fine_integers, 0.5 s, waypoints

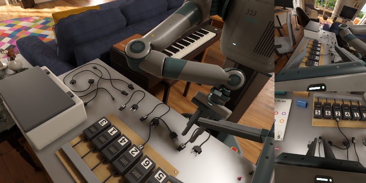R 495 3 69, 55 -7 -84, -12 -99 0, 28. L 695 67 309, -2 -88 -47, -93 -16 34, 128. Camera 913 102 647, -54 -49 -69, -70 71 4
49515,309,6879,29714,-1830,8901,2788,69527,6729,30904,17699,-12080,7001,12800

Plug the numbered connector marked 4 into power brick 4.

50340,261,1745,29775,-1863,8754,2488,69517,6736,30906,17704,-12090,7006,12800
